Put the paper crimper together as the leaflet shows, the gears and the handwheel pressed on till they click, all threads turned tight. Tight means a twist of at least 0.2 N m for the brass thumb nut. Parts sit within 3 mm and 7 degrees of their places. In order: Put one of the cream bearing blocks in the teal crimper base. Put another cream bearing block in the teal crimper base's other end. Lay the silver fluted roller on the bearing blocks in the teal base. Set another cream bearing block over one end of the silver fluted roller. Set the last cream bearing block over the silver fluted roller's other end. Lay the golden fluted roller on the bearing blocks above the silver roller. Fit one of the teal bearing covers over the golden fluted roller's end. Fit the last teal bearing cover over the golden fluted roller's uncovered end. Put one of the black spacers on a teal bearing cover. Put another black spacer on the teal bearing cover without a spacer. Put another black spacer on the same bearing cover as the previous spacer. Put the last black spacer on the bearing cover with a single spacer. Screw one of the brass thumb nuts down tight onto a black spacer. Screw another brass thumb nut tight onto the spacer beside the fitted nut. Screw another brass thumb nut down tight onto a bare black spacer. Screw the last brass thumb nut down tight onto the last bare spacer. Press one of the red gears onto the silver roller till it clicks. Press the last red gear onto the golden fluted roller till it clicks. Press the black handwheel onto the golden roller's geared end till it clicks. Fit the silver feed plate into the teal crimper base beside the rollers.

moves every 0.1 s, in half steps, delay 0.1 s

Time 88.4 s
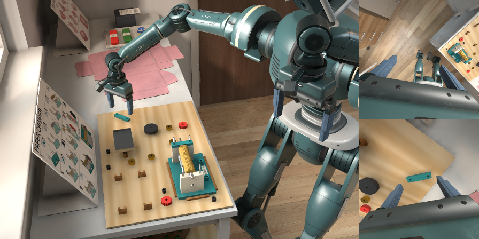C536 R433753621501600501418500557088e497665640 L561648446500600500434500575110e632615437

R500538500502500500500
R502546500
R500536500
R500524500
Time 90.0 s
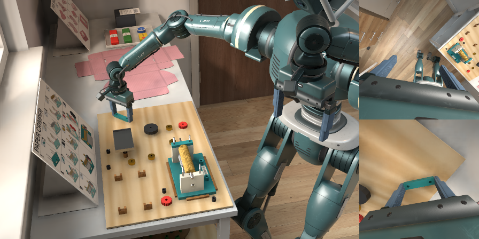C536 R433763621501600502418500557074e495670637 L561648446500600500434500575110e632615437

R517460470500498500500
R533448446500490500500
R547450427500484500500
R551454414500482500500
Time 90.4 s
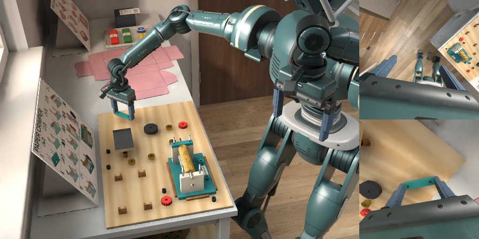C536 R436756615501600502416500555074e497665640 L561648446500600500434500575110e632615437

R553456412500482498500
R555460412500480498500
R555460410498480500500
R555464410498480500500
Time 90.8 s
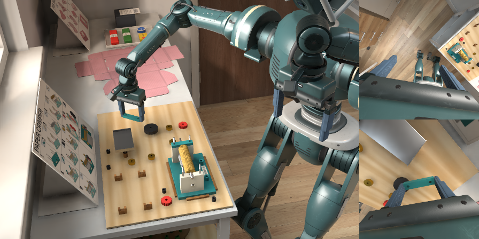C536 R448747597500600502410499543074e499662642 L561648446500600500434500575110e632615437

R555464410500482498500
R555464410500482498500e480512480
R555464410500480498500e475514470
R555462410500480500500
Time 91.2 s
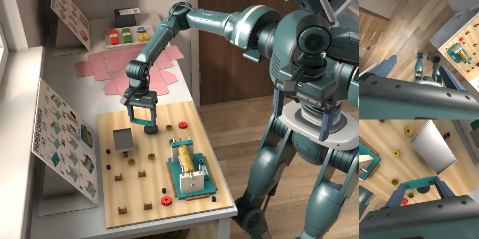C536 R460739578500600501405500530074e496663639 L561648446500600500434500575110e632615437

R555464412500482500500
R553464410500482500500
R555466410500480498500
R555464410500480498500
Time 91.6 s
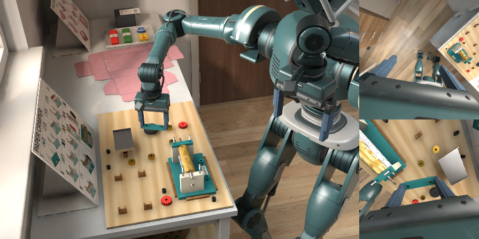C536 R471731559500600502401499516074e490668631 L561648446500600500434500575110e632615437

R555464410500480500500
R555466410500480500500
R557470408500482500500
R557478408500482500500
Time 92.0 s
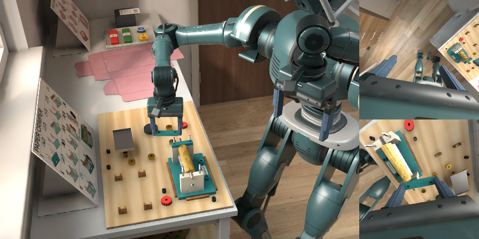C536 R483724540500600502400500501074e483673614 L561648446500600500434500575110e632615437

R555488410500482500500
R555506412500480500500
R550526418500482500500e499518412
R536542440498486498500
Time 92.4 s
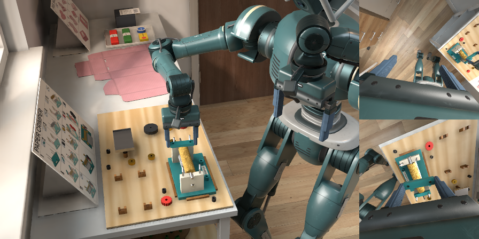C536 R495722521499600502401500488074e479678592 L561648446500600500434500575110e632615437

R519548468498492500500
R507538489
R502520498
hold
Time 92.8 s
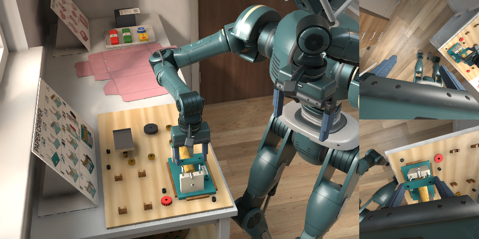C536 R501730512499600502402500481074e481682583 L561648446500600500434500575110e632615437

hold
hold
R498502500
R498506500
R500510502
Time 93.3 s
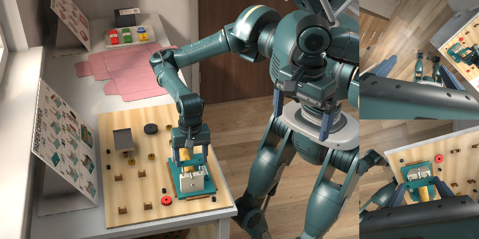C536 R501731512499600501402499481074e481682584 L561648446500600500434500575110e632615437

R500512502
R500512500
R500512500
R500512500
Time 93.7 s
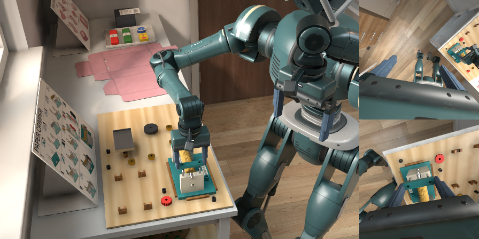C536 R500734513499600501402500481074e481683584 L561648446500600500434500575110e632615437

R500512500
R500510500
R500510500
R500510500
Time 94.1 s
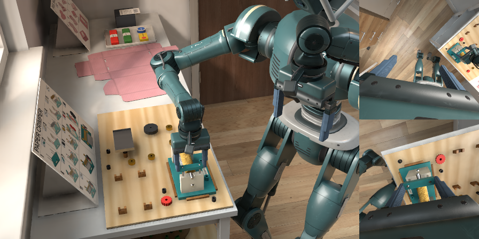C536 R500736513499600502402499481074e481684584 L561648446500600500434500575110e632615437

R500512500
R500512500
R500514500
R500518500500500500500
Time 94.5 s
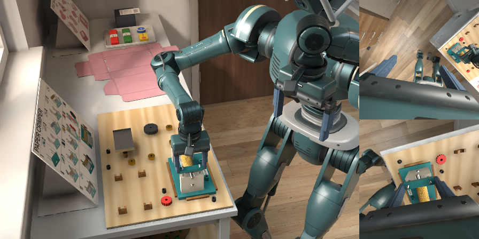C536 R500738513499600501402500481074e482685585 L561648446500600500434500575110e632615437

R500500500
hold
hold
hold
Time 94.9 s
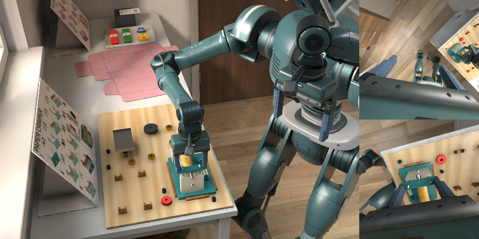C536 R500738513500600501402500481074e482685585 L561648445500600500434500575110e632615437

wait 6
R500502500
R502502500
R502504500
R502508500
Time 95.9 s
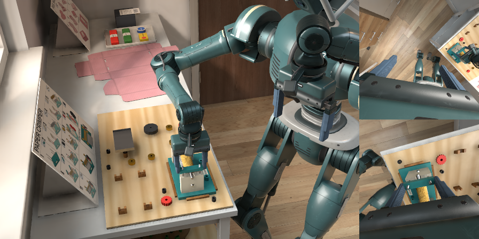C536 R500738513499600501402500481074e482685585 L561648446500600500434500575110e632615437

R500510500
R500510500
R500510500
R500510500
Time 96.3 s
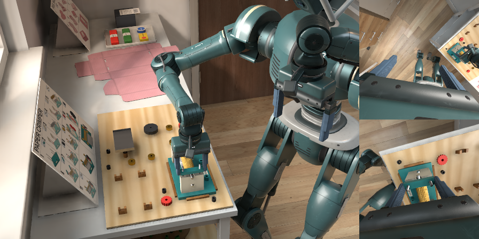C536 R501740513499600501402500481074e482686585 L561648446500600500434500575110e632615437

R498512500
R498510500
hold
hold
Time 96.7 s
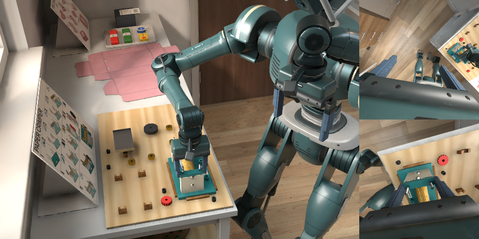C536 R500742513500600501402500481074e482687585 L561648446500600500434500575110e632615437

R500502500500500500511
hold
hold
hold
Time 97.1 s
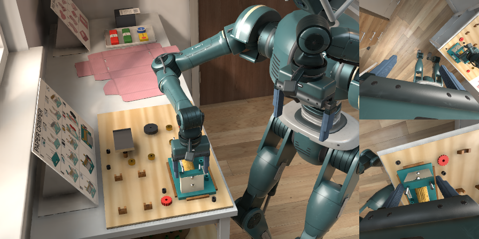C536 R500743513500600501402500481085e482687585 L561648446500600500434500575110e632615437

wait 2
R500478500500506500500
R500456500500518500500
R498438500500540500500
R494432501502560500500
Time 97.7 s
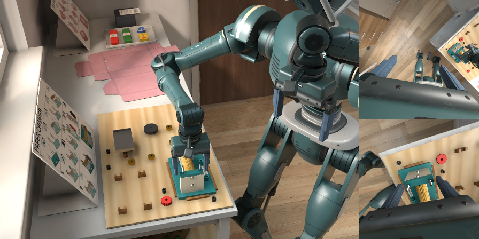C536 R500738513500600501401500487085e482685585 L561648446500600500434500575110e632615437

R484432502500570500500
R472442501500572500500
R458478502500572500500
R448514503500572500500
